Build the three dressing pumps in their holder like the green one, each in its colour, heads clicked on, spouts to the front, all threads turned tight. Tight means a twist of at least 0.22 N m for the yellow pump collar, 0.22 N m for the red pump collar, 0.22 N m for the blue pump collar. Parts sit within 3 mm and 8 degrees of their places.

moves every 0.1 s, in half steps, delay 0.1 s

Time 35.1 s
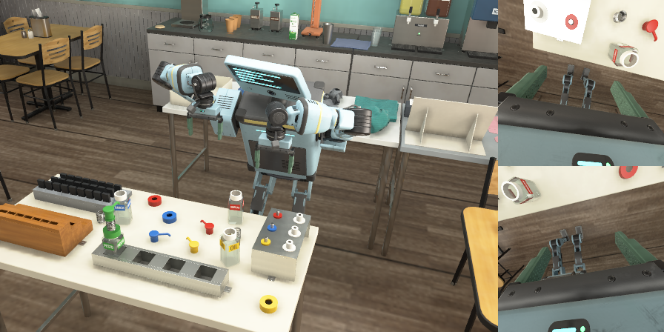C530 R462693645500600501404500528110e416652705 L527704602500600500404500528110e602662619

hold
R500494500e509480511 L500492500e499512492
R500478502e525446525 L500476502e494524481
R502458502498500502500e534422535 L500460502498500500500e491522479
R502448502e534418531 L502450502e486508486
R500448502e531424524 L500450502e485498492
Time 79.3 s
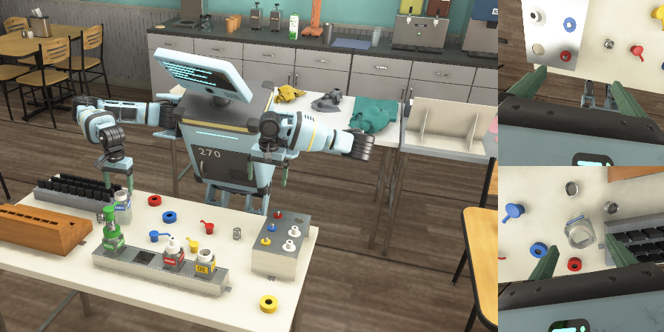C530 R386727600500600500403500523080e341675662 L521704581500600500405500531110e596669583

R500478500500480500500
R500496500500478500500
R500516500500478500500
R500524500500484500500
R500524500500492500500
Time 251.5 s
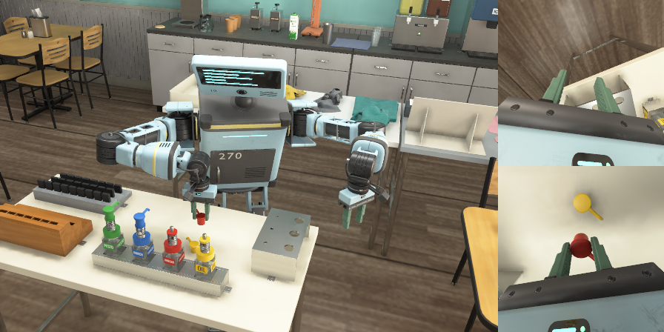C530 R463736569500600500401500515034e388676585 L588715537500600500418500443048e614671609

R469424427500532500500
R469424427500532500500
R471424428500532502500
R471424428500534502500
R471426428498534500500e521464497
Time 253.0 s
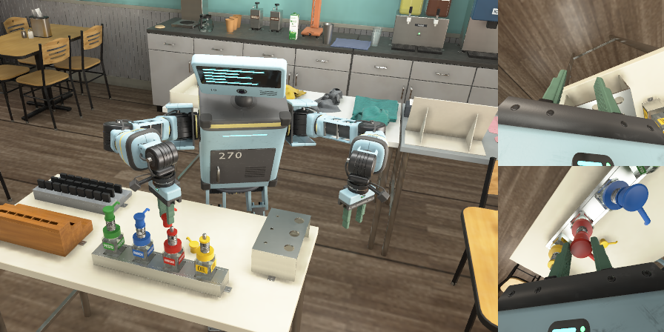C530 R445705524500600501436499577034e396665583 L588714537500600500418500443048e613671609

hold
R505504507500498500500
R511508509500496500500
R513510510
R509510507
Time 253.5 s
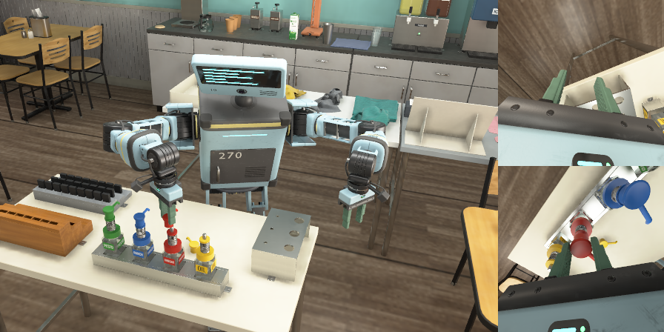C530 R446707526500600501435499576034e396666583 L588714537500600500418500443048e613671609

R504512502
R500514500
hold
hold
hold
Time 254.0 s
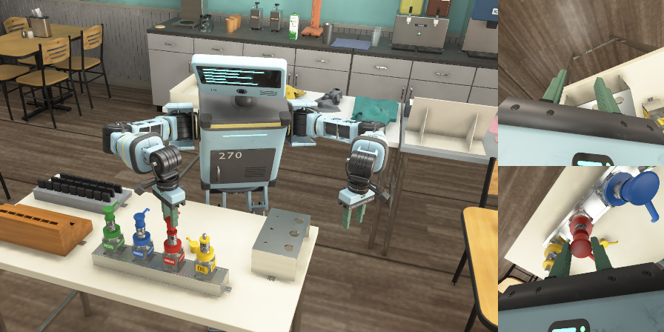C530 R447710526500600501435499576034e396667582 L588714537500600500418500443048e613671609

R500508500
R500516500e498500504
R500524500
R500530502
R500530502
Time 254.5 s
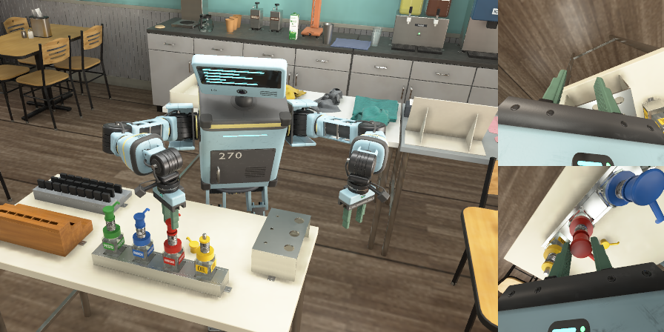C530 R447712526500600500435500576034e395667583 L588714537500600500418499443048e614671609

R498534500
R498538500
R498536502
hold
hold
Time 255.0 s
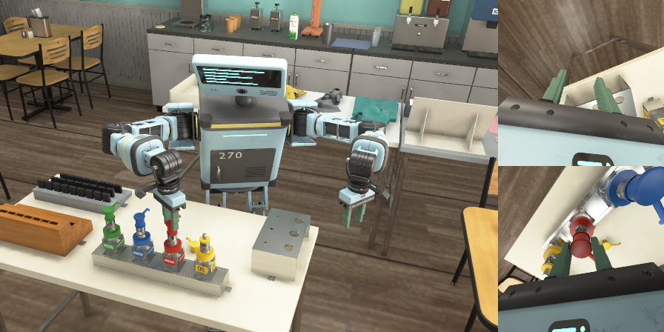C530 R447713526501600499435501576034e395668583 L588714537500600500418499443048e614671609

R498530502
R498522502
R498514502
R498506502
R498500502
R498496502
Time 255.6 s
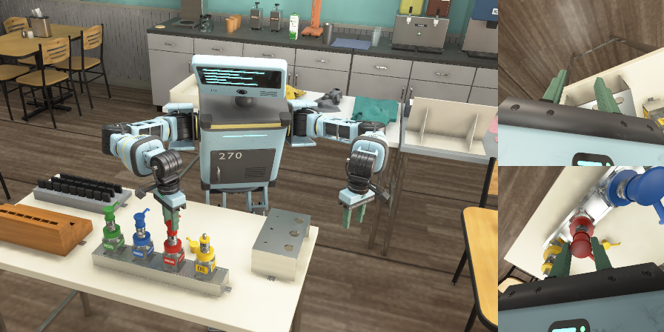C530 R447713526501600500435500576034e395668583 L588714537500600500418500443048e614671609

hold
hold
hold
R500504500
R500506500500500500520
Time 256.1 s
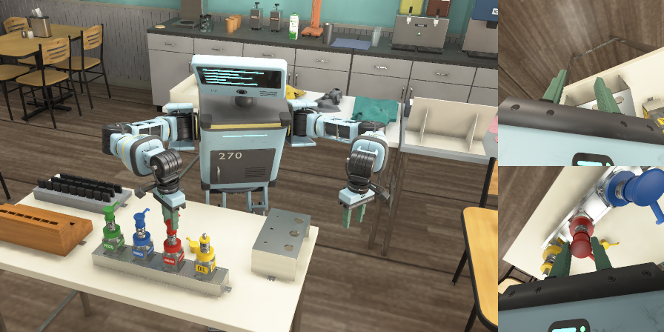C530 R447712526500600501435499576034e395668583 L588714537500600500418500443048e614671609

hold
hold
R500502500
R500500500
R500488500
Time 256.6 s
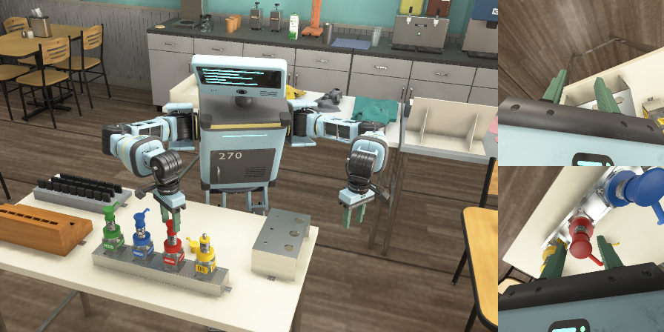C530 R447713526500600501435499576054e395668583 L588714537500600500418500443048e614671609

R500472500
R503450506500496500503
R506438513500492500500e507470505
R510448530500482500500e499470510
R516468544500472500500
